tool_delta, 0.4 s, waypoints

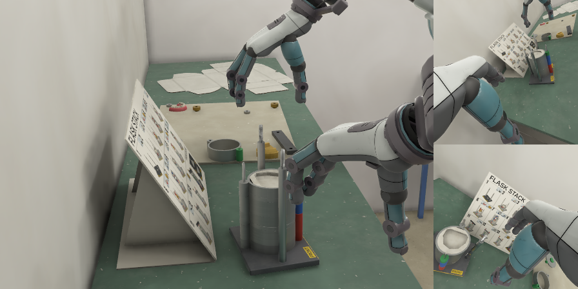R 94 336 1130, -1 100 2, -100 0 -3, 100, tips 21 -2 153, 30 118 155, 6 118 154. L 155 358 668, -4 97 23, 69 19 -70, 119, tips 22 14 152, 30 -130 154, 6 -130 154. Base. Camera 620, -1 36 93, 100 4 0

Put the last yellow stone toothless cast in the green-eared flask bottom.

R440495515499501448501m500500500 L500500500500500500500 B500500500
